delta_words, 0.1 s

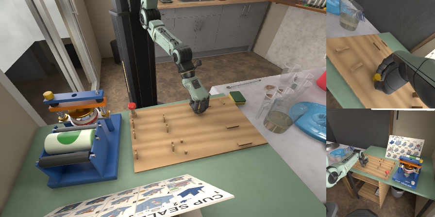R 159 519 543, -1 100 0, 51 0 -86, 18, tips 19 34 149, 31 77 150, 8 65 150, -13 48 79. Camera 1328, -1 69 72, 100 1 0

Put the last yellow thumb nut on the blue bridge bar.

R right 0 close 4t500503500i500498500m500499500r500500500
